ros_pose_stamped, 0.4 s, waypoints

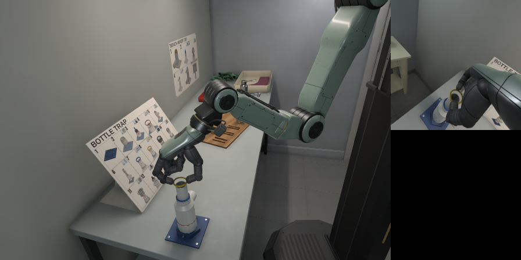R 607 284 190, 1 17 -98, 100 7 2, 19, tips 22 30 129, 23 82 131, 8 54 78, -13 51 70. Base. Camera 487 779 617, 11 -88 -47, -99 -7 -10
pose: {position: {x: 0.6071, y: 0.2836, z: 0.1898}, orientation: {x: -0.678, y: -0.730, z: -0.066, w: 0.057}}
gripper: {position: 0.0190}
thumb: {thumb_x: 0.0225, thumb_y: 0.0295, thumb_z: 0.1289}
index: {index_x: 0.0232, index_y: 0.0817, index_z: 0.1306}
middle: {middle_x: 0.0079, middle_y: 0.0535, middle_z: 0.0781}
ring: {ring_x: -0.0133, ring_y: 0.0510, ring_z: 0.0698}
base: {forward: 0.0000, left: 0.0000, turn_left: 0.000}

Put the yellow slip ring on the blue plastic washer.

pose: {position: {x: 0.6054, y: 0.2831, z: 0.1778}, orientation: {x: -0.677, y: -0.733, z: -0.046, w: 0.042}}
gripper: {position: 0.0149}
thumb: {thumb_x: 0.0224, thumb_y: 0.0314, thumb_z: 0.1279}
index: {index_x: 0.0238, index_y: 0.0778, index_z: 0.1294}
middle: {middle_x: 0.0079, middle_y: 0.0536, middle_z: 0.0783}
ring: {ring_x: -0.0133, ring_y: 0.0509, ring_z: 0.0702}
